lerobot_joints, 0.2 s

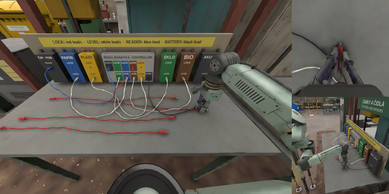R joints 94 104 -74 108 104 -102 107, 583 -295 19, 1 -8 -100, -100 2 -1, 12. Torso joints 522. Base. Head 0 42. Camera 240 0 408, 74 0 -67, 0 -100 0
{"j1.pos": 93.9, "j2.pos": 103.7, "j3.pos": -73.7, "j4.pos": 107.5, "j5.pos": 103.9, "j6.pos": -101.9, "j7.pos": 107.4, "grip.pos": 10, "t1.pos": 521.8, "forward.pos": 0.0, "left.pos": 0.0, "turn_left.pos": 0.0, "pan.pos": 0.1, "tilt.pos": 42.0}

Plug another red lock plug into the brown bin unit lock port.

{"j1.pos": 93.7, "j2.pos": 104.2, "j3.pos": -72.9, "j4.pos": 107.1, "j5.pos": 104.5, "j6.pos": -102.5, "j7.pos": 107.2, "grip.pos": 0, "t1.pos": 521.8, "forward.pos": 0.0, "left.pos": 0.0, "turn_left.pos": 0.0, "pan.pos": 0.1, "tilt.pos": 41.9}
